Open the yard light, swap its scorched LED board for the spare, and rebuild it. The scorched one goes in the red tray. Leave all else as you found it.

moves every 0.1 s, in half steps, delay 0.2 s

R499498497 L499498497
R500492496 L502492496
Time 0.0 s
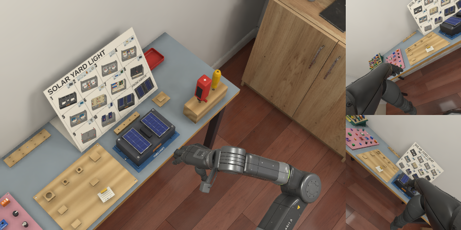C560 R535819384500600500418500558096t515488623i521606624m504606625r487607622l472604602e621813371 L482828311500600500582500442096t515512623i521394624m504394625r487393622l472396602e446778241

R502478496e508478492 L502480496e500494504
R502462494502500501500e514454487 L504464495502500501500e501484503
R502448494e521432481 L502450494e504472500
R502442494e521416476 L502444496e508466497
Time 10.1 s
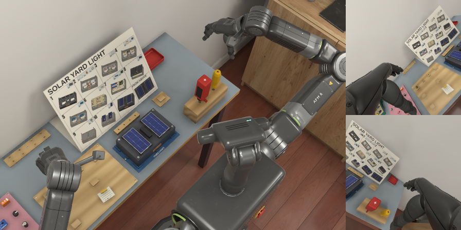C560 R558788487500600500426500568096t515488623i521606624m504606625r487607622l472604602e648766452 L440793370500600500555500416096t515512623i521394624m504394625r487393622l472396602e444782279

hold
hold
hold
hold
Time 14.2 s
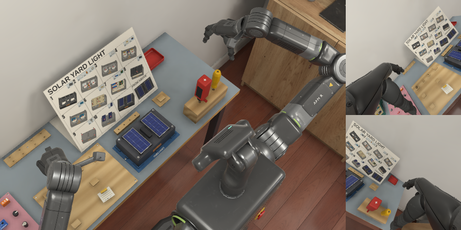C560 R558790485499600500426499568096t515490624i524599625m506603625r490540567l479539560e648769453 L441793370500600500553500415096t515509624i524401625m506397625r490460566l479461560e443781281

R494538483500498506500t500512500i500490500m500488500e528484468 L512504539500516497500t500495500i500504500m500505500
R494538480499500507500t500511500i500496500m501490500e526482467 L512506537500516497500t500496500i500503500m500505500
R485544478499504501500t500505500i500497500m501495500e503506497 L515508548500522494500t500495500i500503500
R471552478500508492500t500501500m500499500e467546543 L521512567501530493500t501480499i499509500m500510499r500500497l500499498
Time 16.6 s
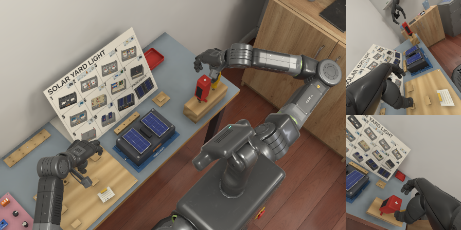C560 R550818478500600500431500572054t515512624i523581625m506581625r490540566l479539560e644789460 L453840399508599512449514415063t515492625i524414626m506414625r490460566l478461560e438807298

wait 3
R499498499 L499498499
R499496499
R499496499
L499498499
hold
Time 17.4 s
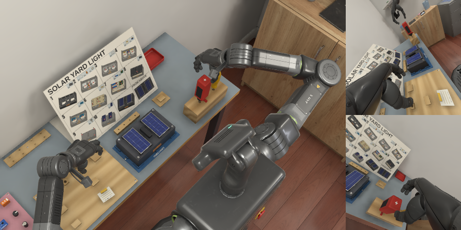C560 R550818478500600500431500572054t515512624i523581625m506581625r490540566l479539560e644790461 L453840399508599512449514415063t515492625i524414626m506414625r490460566l478461560e438807298

hold
R500508500501496499500
R500522500501490499500
R500538500500490500500
R500546500
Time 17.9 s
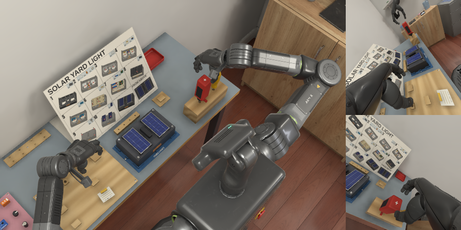C560 R550819478500600500429500571054t515512624i523581625m506581625r490540566l479539560e644789461 L453840399508599512449514415063t515492625i524414626m506414625r490460566l478461560e438807298

R500550500500498500500
R499552499
R499548499
R499540499
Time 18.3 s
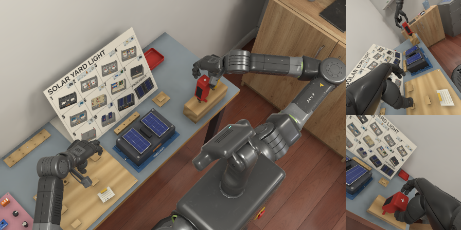C560 R550829478501600500427501568054t515512624i523581625m506581625r490540566l479539560e647784458 L453840398508599512449514415063t515492625i524414626m506414625r490460566l478461560e438807298

R500524500
hold
hold
Rt500501500i500499500
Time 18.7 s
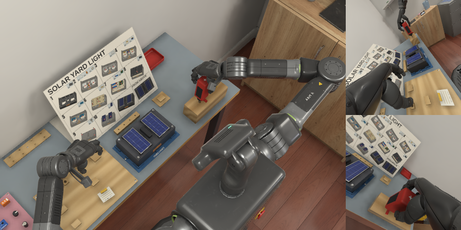C560 R550836478500600500427500568054t515512624i523581625m506581625r490540566l479539560e647784458 L453840399508599512449514415063t515492625i524414626m506414625r490460566l478461560e438807298

Rt500506500i500495500m500496500
hold
Ri500495500m500496500
Rt500504500i500495500m500496500
Rt500499500i500495500m500496500
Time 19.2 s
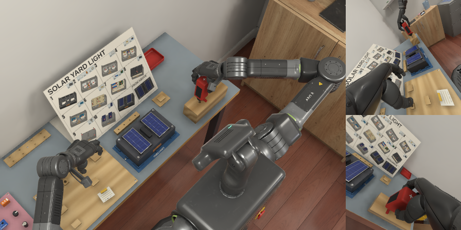C560 R550836478500600500427500568047t515516624i523577625m506578625r490540566l479539560e647784458 L453840399508599512449514415063t515492625i524414626m506414625r490460566l478461560e438807298

Ri500495500m500496500
Ri500499500m500496500
Ri500501500m500496500
Rm500496500
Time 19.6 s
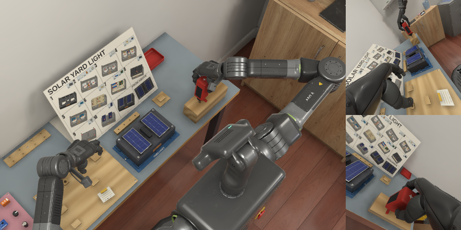C560 R550836478500600500427500568042t515516624i524572625m506573625r490540566l479539560e647784458 L453840399508599512449514415063t515492625i524414626m506414625r490460566l478461560e438807298

Rt500502500i500499500m500501500
Rt501521496i499490498m500493498r500500498l500500498
Rt503539488i498481495m499485494r500500497l501500497
Rt505547481i498476492m499477490
Rr500500497l501501497
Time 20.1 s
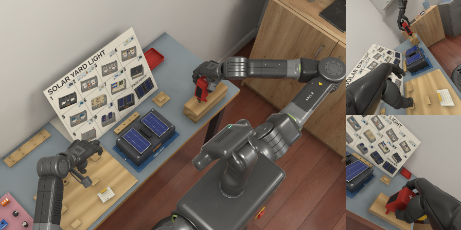C560 R550836478500600500427500568039t515517624i523571625m506571625r490540566l478539560e647784458 L453840399508599512449514415063t515492625i524414626m506414625r490460566l478461560e438807298

Rt505545481i497474491m499475489r500500497 L506498500503498500500
Rl501500498 L516498504507496498500
R499484499r500500497l500500498 L528498508511494497500
R499460499t506546480l500500498 L538496512514494494500e503500486
